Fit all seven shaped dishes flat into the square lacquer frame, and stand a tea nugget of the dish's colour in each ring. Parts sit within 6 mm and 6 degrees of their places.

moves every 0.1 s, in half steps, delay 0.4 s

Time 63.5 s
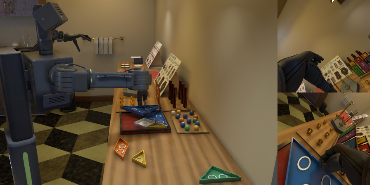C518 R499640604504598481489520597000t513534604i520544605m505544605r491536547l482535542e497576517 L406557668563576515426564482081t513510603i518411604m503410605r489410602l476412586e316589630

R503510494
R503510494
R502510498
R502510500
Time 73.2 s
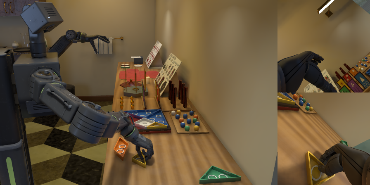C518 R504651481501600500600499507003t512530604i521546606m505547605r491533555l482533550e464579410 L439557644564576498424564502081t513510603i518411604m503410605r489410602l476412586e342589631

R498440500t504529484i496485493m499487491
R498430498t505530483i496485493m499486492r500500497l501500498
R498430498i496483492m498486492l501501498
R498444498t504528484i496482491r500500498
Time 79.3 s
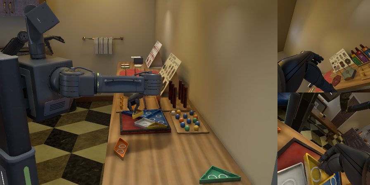C518 R490635571499600500401499511000t512534603i521543606m505544605r492536546l481535542e509575500 L369557644556577531433564463081t513510603i518411604m503410605r489410602l476412586e292589583

R498508500e494492513
hold
hold
hold
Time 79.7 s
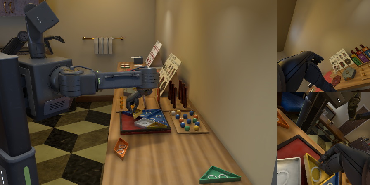C518 R488637574500600500400500492000t512534603i521543606m505544605r492536546l481535542e506572509 L369557644557576531433564463081t513510603i518411604m503410605r489410602l476412586e292589583

hold
hold
R503496494496504514500e496504510
R503496492490508525500e488486522
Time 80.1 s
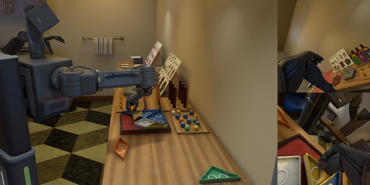C518 R488638574500600500401500490000t513534603i521543606m505544605r492536546l481535542e505571510 L369557644557576531433564463081t513510603i518411604m503410605r489410602l476412586e292589583

R503502492490508523500e487486528
R503508496e489492519
R502514498e494508513
R500518498e495512507
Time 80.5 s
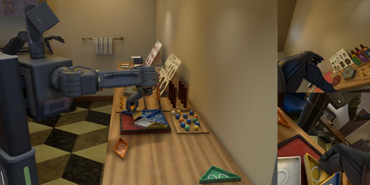C518 R488638574496600498401496491000t513534603i521543606m505544605r492536546l481535542e505571510 L369557644557576531433564463081t513510603i518411604m503410605r489410602l476412586e292589583

R501520496e495512505
R501520496e495510503
R501518496
R500520498
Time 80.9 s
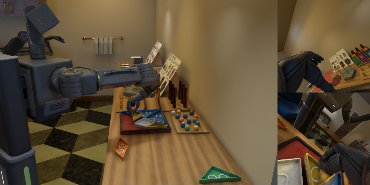C518 R488640574488599495401488494000t513534603i521543606m505544605r492536546l481535542e503570514 L369557644557576531433564463081t513510603i518411604m503410605r489410602l476412586e292589583

R502516498
R504514499
R506510499
R506506499
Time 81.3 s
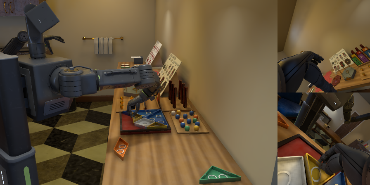C518 R488643574488599495401488494000t513534603i521543606m505544605r492536546l481535542e503572515 L369557644557576531433564463081t513510603i518411604m503410605r489410602l476412586e292589583

R504504499
hold
hold
hold
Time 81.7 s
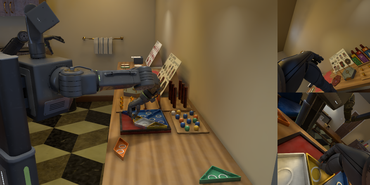C518 R489646574488599495401488494000t513534603i521543606m505544605r492536546l481535542e502574515 L369557644557576531433564463081t513510603i518411604m503410605r489410602l476412586e292589583

Rt504515494i497493497m499491495
Rt501500500i500499500m500499500
Rt500499500i500501500m500501500
Rt500499500i500501500m500501500
Rt500499499i500502499m500502499
Rt500498499i501505500m500502499
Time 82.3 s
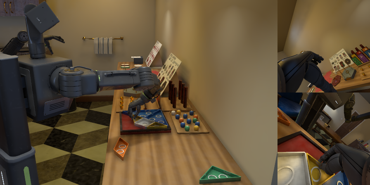C518 R489646574488599495401488494000t512533604i521543606m506544605r492536546l481535542e502575516 L369557644557576531433564463081t513510603i518411604m503410605r489410602l476412586e292589583

Rt500494500i501510500m500506500r500499503l501499502
Ri500511499l501499504
Rt500497501i499507498r500499506l500499503
Ri499502499r500499503l500499505
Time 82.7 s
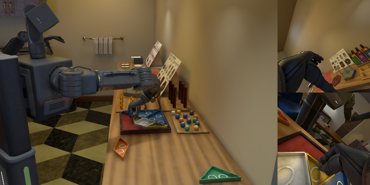C518 R489646574488599495401488494002t512531603i521544606m506546605r492536546l481535542e502575516 L369557644557576531433564463081t513510603i518411604m503410605r489410602l476412586e292589583

R501492496i499499500
R501478496r500500502
R500456498e505466497 Le500496502
R498432498l500500501e502442498 Le498498500
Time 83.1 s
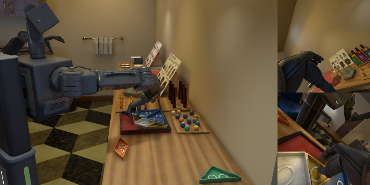C518 R489646574488599495401488494014t512526604i521554605m506552605r492534551l482533546e502575516 L369557644557576531433564463081t513510603i518411604m503410605r489410602l476412586e292589583

R498418498r500500502e498424502
R499412496500500502500e491414505
R499420496e487422506
R499434496500502500500e490438500
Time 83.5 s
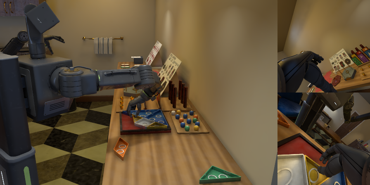C518 R490642574488599495401488494014t512526604i520552605m506552605r492534554l482533549e502573515 L369557644557577531433564463081t513510603i518411604m503410605r489410602l476412586e292589583

R499452496e494462497
R499470496e499480496
Re498492500
hold
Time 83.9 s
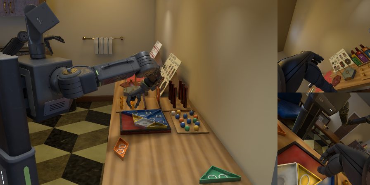C518 R489628574488599495401487494014t512526604i520552605m506552605r492534555l482533550e502559515 L369557644557576531433564463081t513510603i518411604m503410605r489410602l476412586e292589583

R498498498
hold
hold
R501498496502500500500
